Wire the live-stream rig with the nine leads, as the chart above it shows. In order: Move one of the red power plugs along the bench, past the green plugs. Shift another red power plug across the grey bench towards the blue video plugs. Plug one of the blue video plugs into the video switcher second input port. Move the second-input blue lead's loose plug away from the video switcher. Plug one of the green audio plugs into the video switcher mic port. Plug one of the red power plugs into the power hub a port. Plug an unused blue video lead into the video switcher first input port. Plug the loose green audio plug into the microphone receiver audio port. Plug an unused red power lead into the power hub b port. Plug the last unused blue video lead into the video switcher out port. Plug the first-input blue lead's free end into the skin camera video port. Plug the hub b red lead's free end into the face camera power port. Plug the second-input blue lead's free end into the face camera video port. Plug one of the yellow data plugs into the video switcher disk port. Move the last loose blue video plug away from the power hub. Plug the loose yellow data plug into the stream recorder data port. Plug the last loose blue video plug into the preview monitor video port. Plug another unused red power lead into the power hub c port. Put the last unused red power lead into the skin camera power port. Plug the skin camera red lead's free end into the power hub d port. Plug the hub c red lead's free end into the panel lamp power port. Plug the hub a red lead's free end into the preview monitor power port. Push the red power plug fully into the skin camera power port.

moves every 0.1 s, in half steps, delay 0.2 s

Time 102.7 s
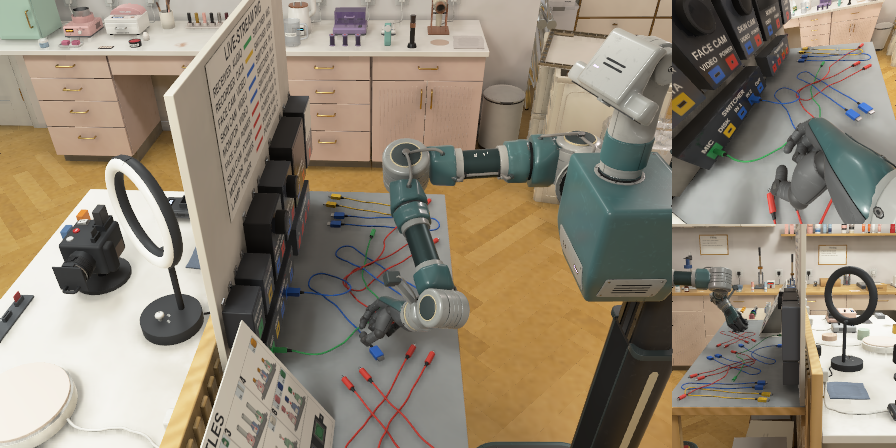C536 R507719459430570487501519598009t517529606i518564608m506544575r490541566l479540559e533653515

B493444540
B493446539
B493450536
B494455532
B495462527
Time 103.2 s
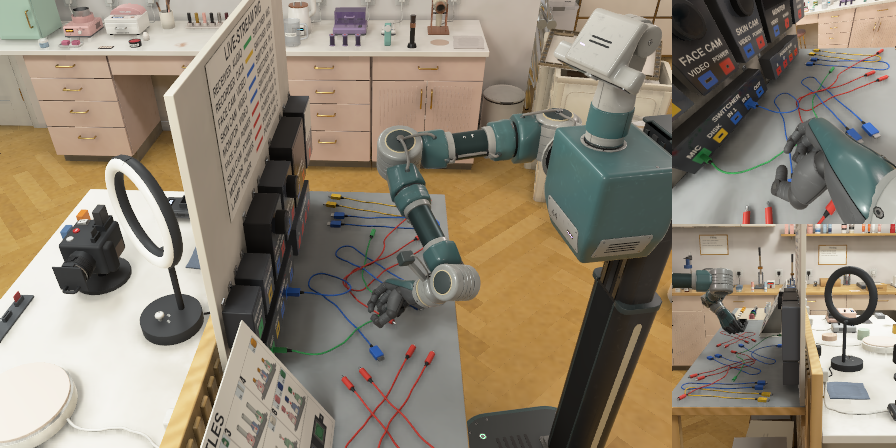C536 R513719472433570476486519597009t517529606i518564608m506544575r490541566l479540559e531653529

B496470522
B497480515
B499490508
hold
hold
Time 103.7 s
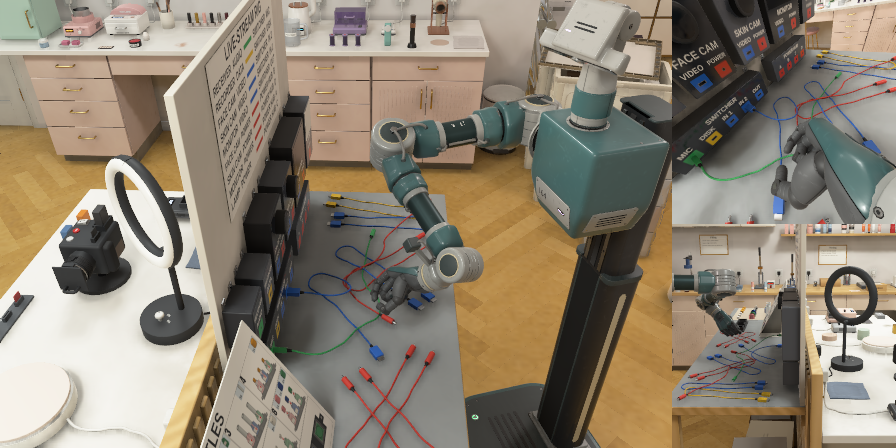C536 R516719479435570470476519595009t517529606i518564608m506544575r490541566l479540559e528653538

hold
hold
hold
hold
hold
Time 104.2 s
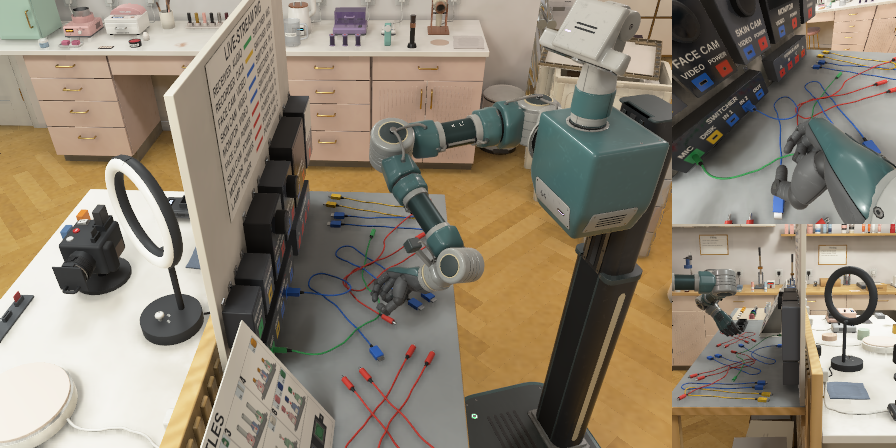C536 R516719479435570470476519595009t517529606i518564608m506544575r490541566l479540559e528653538

R503500501500502500500i500501500
R506500508502510499500t500499500e500492496
R510500520502520499500e502482488
R514498529502530499500e502476484
R514498533504536498500
